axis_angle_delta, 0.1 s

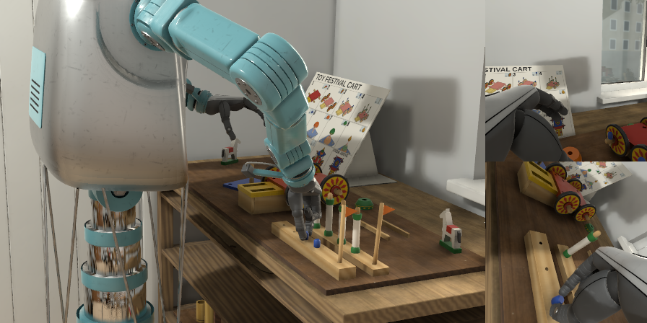R 332 -275 812, 5 -7 -100, 76 65 -1, 5, tips 15 32 124, 15 62 125, 7 43 74. L 430 258 923, 26 -71 -65, -94 -4 -34, 89, tips 15 5 124, 21 -98 125, 4 -99 125. Base. Camera -366 -1599 1307, 38 90 -23, 92 -38 2

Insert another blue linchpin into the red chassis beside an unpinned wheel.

right position: 0.0 0.1 -0.1; rotation: -0.14 -0.88 -0.45 0.3; gripper: 0.1; thumb: 0.0 0.2 0.0; index: 0.0 -0.4 0.0; middle: 0.0 0.0 0.0
left position: 0.0 0.0 0.0; gripper: 8.9; thumb: 0.0 0.0 0.0; index: 0.0 -0.1 0.0; middle: 0.0 -0.1 0.0
base: 0.0 0.0 0.0
